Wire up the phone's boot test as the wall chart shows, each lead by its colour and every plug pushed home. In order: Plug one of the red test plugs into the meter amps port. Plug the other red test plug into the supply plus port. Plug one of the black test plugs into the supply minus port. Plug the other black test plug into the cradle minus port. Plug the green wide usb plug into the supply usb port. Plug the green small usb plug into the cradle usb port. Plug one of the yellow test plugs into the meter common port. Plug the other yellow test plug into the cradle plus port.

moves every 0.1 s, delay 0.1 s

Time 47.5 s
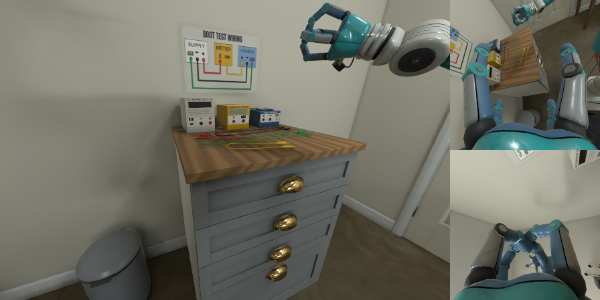C519 R544467362420481557440526425000t500504591i505500602m500507603r495500602e635480279 L451428295570555545565477427126t500573623i573500623m500427623r427500623e375457251 E486519

R505537532473514485500m500502416r494500414e490482516
R507534522475511484500t500491518m500500416r495500416e491482513
R511530516476510484500i502500420m500503417r496500418e491483512
R512524508478508484500t500491524e492481511
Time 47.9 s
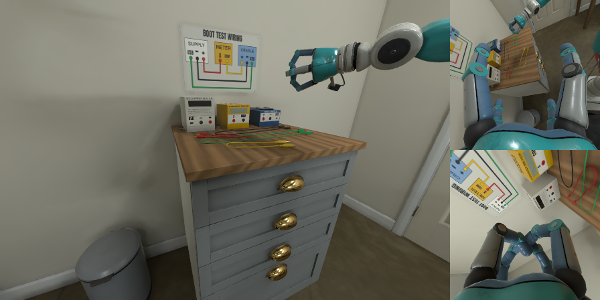C519 R546485375433524570430512430000t500503582i507500593m500508596r494500593e631473285 L451429295570555545565477427126t500573623i573500623m500427623r427500623e375457251 E486519

R513525501478508484500t500491528i501500428e492482509 Le500503500
R514518498480507486500t500493532i502500429r496500429e492480507
R515515493480505487500t500492537m500500428r495500431e493484506
R516511490481504488500i500500436m500502431r498500434e494483504
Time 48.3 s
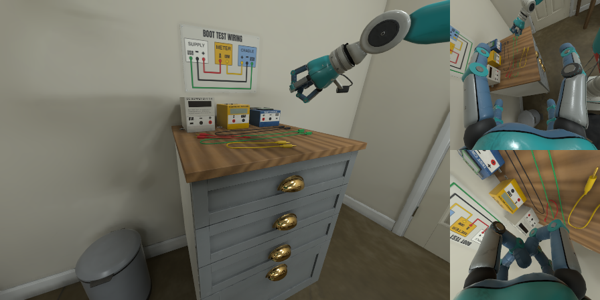C519 R552495376450559564425507434000t500496570i508500582m500507587r493500581e628464288 L451427295570555545565477427126t500573623i573500623m500427623r427500623e375455251 E486519

R515509488483503489500t500500539i498500439m500504432r496500437e494485504
R514506487485503490500t500504541i502500451m500506441r496500448e495488503
R513503486486502491500t500502535i501500460m500508454r497500458e495489503
R513501486487502492500t500503536i502500459r496500457e495487502
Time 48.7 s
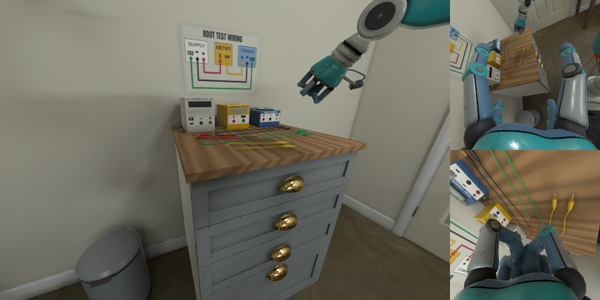C519 R559501370463579548423503436000t500490575i510500560m500502566r490500560e626459289 L451428295570555545565477427126t500573623i573500623m500427623r427500623e375456251 E486519

R511499487489502493500t500504534i504500461m500508453r495500459e496489501
R509498488491501494500t500502535i501500460r497500458e497492501
R508498490492501495500t500504535i502500459r496500457e497493501
R506497492494500497500t500505533i504500461m500507453r495500459
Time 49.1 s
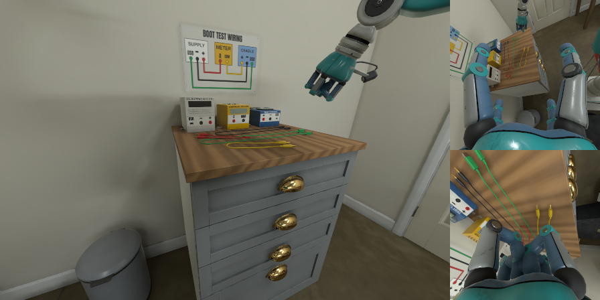C519 R564501365473589536422501438000t500490576i510500560m500502566r490500560e624455290 L451428295570555545565477427126t500573623i573500623m500427623r427500623e375456251 E486519

R504498494496500498500t500503534i501500461r497500458
R502498496497500499500t500505533i502500459r497500457
R501498498499500499500t500504534i503500461r497500459
Rt500505534i501500461r496500458
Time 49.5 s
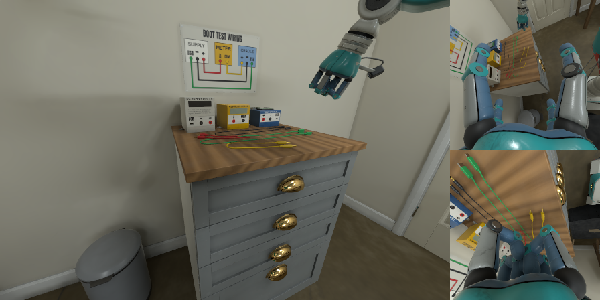C519 R565501363475592530422500438000t500490576i510500560m500502566r490500560e624454290 L451428295570555545565477427126t500573623i573500623m500427623r427500623e375456251 E486519

Rt500503534i502500459m500507452r494500460
Rt500505533i502500461r497500459
Rt500504534i503500460m500506452r496500458
Rt500506534i504500462r494500460
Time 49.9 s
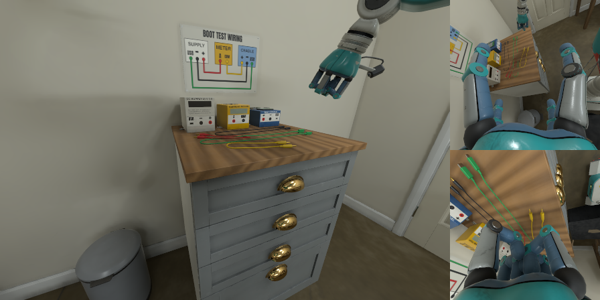C519 R566501363476592531422500438000t500490576i510500560m500502566r490500560e624454290 L451428295570555545564477427126t500573623i573500623m500427623r427500623e375456251 E486519

Rt500503534i502500461r497500459
R501498498t500506533i502500460r496500458
Rt500504534i504500462r495500460
Rt500506534i502500462r497500459
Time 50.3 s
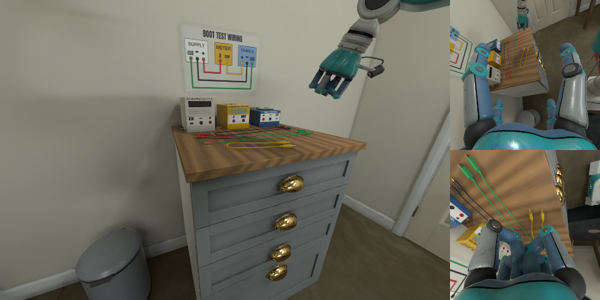C519 R566500362476592531422500438000t500490576i510500560m500502566r490500560e624454290 L451428295570555545564477427126t500573623i573500623m500427623r427500623e375456251 E486519

Rt500503534i503500460r496500458
Rt500506532i504500462r496500460
Rt500504534i502500462r495500458
Rt500506534i503500460m500505451r494500460 B500500501
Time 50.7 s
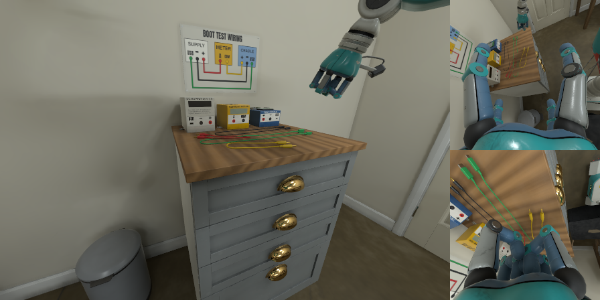C519 R566500362476592531422500438000t500490576i510500560m500502566r490500560e624454290 L451428295570555545564477427126t500573623i573500623m500427623r427500623e375456251 E486519

Rt500503534i504500462r496500460 B500500503
Rt500506532i502500462r496500458 B500500505
Rt500504534i502500460r494500460 B500500508
Rt500506534i504500462r497500460 B500500510
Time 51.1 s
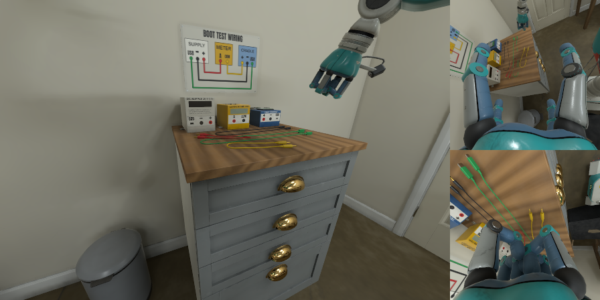C519 R566501362476592531422500438000t500490576i510500560m500502566r490500560e624454290 L451428295570555544564476427126t500573623i573500623m500427623r427500623e375456250 E486519

Rt500503534i502500462r496500458 B500501511
R500498499t500506532i502500460r494500460 B500501512
Rt500505534i504500462r497500460 B500501513
Rt500506534i501500462r496500458 B500502514
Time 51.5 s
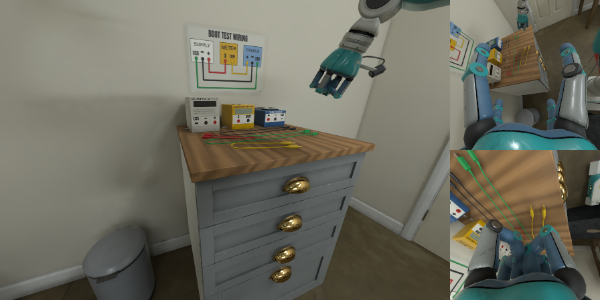C519 R566500362476592531422500438000t500490576i510500560m500502566r490500560e624454290 L451428294570555545564477427126t500573623i573500623m500427623r427500623e375456250 E486519

Rt500504534i502500461r496500460 B500502515
Rt500506532i504500462r495500459 B500503515
Rt500505534i501500462r494500461 B500504516
Rt500506534i502500461m500504451r496500460 B500504517
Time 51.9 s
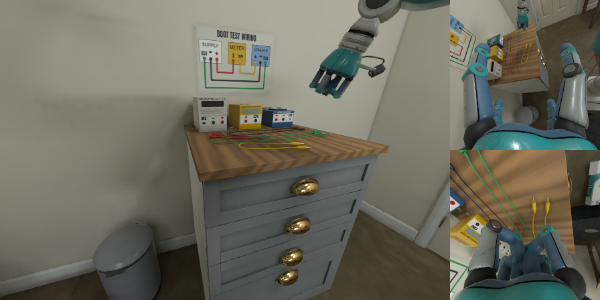C519 R566500362476592531422500438000t500490576i510500560m500502566r490500560e624454290 L451428294570555545565477427126t500573623i573500623m500427623r427500623e375456250 E486519

Rt500504534i502500462r496500459 B500505518
Rt500506532i503500461r494500461 B500506518
Rt500505534i502500461r497500460 B500507518
Rt500506534i502500462r496500459 B499507518
